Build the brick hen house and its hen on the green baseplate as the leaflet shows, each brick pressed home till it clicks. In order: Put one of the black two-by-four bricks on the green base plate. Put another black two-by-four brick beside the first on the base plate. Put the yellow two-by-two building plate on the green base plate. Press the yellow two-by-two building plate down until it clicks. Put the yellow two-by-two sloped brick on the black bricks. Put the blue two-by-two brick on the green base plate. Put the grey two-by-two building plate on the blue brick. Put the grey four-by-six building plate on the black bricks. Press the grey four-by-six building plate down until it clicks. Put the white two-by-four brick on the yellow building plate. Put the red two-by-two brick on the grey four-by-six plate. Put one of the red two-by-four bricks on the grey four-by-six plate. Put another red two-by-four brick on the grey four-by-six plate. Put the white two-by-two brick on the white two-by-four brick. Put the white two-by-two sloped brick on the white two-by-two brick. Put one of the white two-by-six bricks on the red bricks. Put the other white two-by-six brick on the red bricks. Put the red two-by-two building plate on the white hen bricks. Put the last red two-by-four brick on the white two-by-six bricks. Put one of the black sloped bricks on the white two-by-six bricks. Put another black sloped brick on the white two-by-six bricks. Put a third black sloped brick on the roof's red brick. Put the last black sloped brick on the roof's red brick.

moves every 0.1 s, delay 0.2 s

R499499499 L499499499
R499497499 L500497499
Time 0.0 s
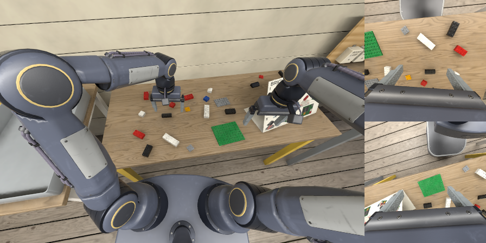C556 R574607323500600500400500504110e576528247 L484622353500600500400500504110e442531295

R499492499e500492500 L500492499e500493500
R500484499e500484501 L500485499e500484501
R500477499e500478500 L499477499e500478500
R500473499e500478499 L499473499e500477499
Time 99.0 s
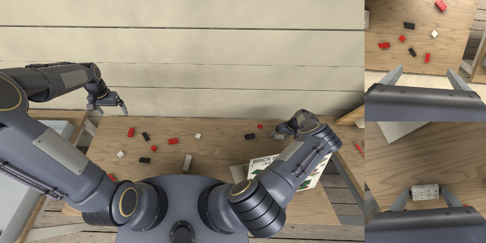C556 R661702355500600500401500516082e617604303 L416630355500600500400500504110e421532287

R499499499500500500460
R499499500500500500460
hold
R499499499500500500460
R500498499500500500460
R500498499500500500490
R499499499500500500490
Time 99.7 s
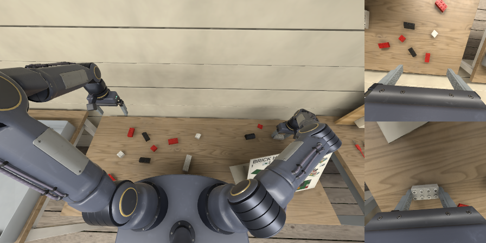C556 R661702355499600500401499516062e617604304 L416630355500600500400500504110e421532287

R499499499500500500490
hold
hold
hold
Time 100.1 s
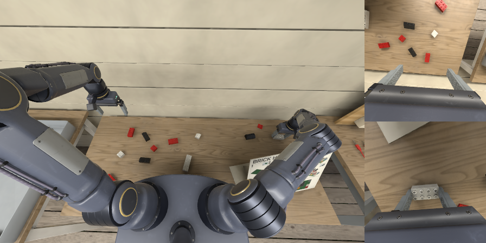C556 R661702355499600500401499516062e617604304 L416630355500600500400500504110e421532287

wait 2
R499490499
R496480499500502499500
R486464499500509499500
R473455497500518500500
R461449497500529501500
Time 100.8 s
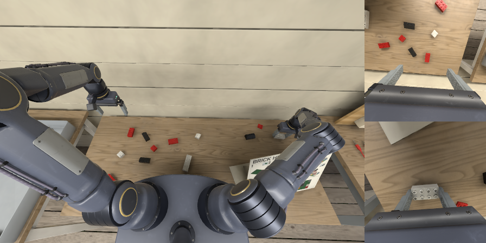C556 R660697355500600500402500518062e616595303 L416630355500600500400500504110e421532287

R454449496500539501500
R451452496500543500500e473443494
R450453496499544500500e470448493
R448454496499545501500
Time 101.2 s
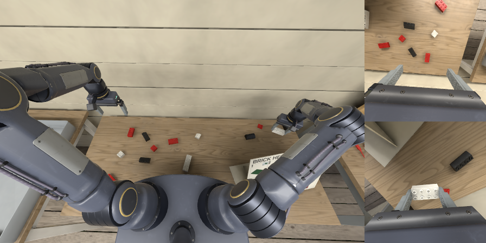C556 R644676355500600501420500560062e608568300 L416630355500600500400500504110e421532287

R449455496500544501500
R451457496500538501500
R454459496500531501500
R465469497499519500500
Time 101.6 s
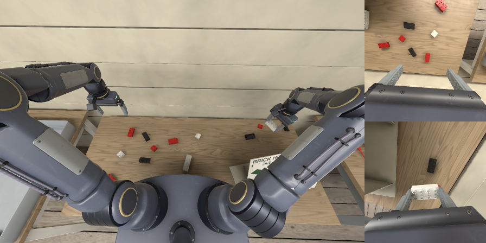C556 R625660354500600500464500593062e597554297 L416630355500600500400500504110e421532287

R478481498499508500500
R490491499
hold
hold
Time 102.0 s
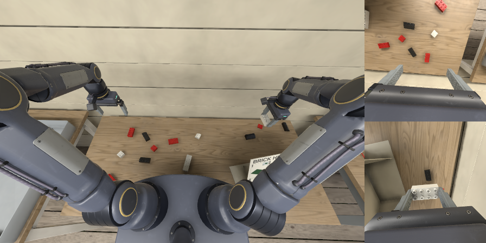C556 R610646353500600500493500600062e588543292 L416630355500600500400500504110e421532287

R500499499
hold
B497505500
B491513500
B483524500
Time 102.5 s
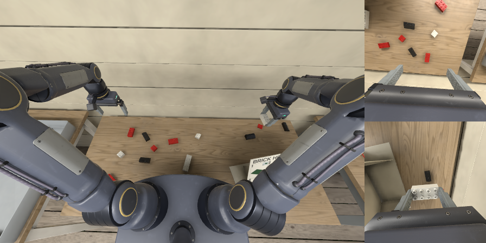C556 R610646353500600500493500600062e588543292 L416630355500600500400500504110e421532287

B477533500
B471540500
B466547500
B463551500
